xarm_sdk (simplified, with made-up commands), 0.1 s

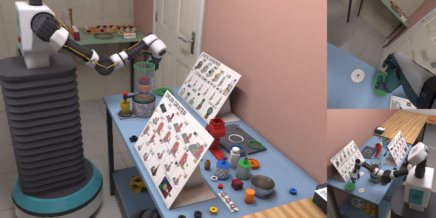R 589 -126 129, 0 -1 -100, 16 99 -1, 16, tips 17 25 107, 17 69 108, 6 44 74, -9 40 66, -21 39 60. Base. Camera -177 -1769 822, 41 79 -45, 89 -45 4
arm.set_servo_cartesian([589.2, -126.0, 129.4, -179.7, 0.0, 170.7])
arm.set_gripper_position(142)
arm.move_thumb(16.8, 25.4, 106.7)
arm.move_index(17.1, 69.0, 107.7)
arm.move_middle(6.1, 43.9, 74.0)
arm.move_ring(-9.4, 40.2, 66.0)
arm.move_little(-21.5, 38.7, 59.7)
base.move(0.0, 0.0, 0.0)

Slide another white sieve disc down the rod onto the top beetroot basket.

arm.set_servo_cartesian([561.7, -125.4, 80.9, -179.7, -0.1, 177.4])
arm.set_gripper_position(141)
arm.move_thumb(17.1, 24.5, 106.6)
arm.move_index(17.0, 68.8, 107.3)
arm.move_middle(6.1, 44.0, 74.0)
arm.move_ring(-10.4, 40.2, 66.0)
arm.move_little(-21.3, 38.6, 59.7)
base.move(-0.2, -0.2, 0.0)
